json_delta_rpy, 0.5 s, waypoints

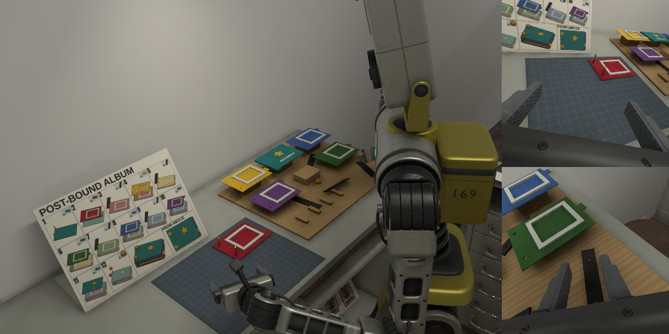R 125 -575 60, 42 -68 -60, -85 -53 -1, 38. L 424 147 126, 50 -78 -37, -84 -54 0, 110. Base. Camera 134 1005 973, 22 -83 -51, -97 -21 -8

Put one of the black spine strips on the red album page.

{"right": {"position": {"x": 0.5, "y": -2.3, "z": -40.0}, "rotation": {"roll": -0.1, "pitch": 0.6, "yaw": -1.1}}, "left": {"position": {"x": 0.2, "y": 0.1, "z": -0.2}}, "base": {"forward": 0.1, "left": 0.0, "turn_left": 0.0}}
